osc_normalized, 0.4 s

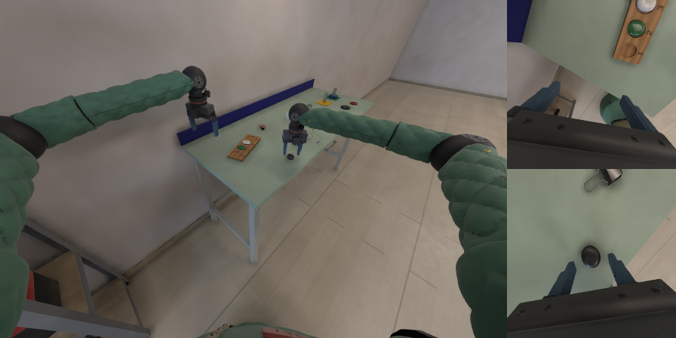R 847 -210 38, 0 0 -100, -6 -100 0, 59. L 829 205 179, 0 0 -100, -45 -90 0, 110. Camera 148 -1 564, 74 -1 -68, -2 -100 0

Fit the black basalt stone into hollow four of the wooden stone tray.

[0.007, -0.004, -0.117, 0.000, 0.001, 0.007, -0.08, 0.002, 0.000, -0.002, 0.000, 0.000, 0.000, -1.00]
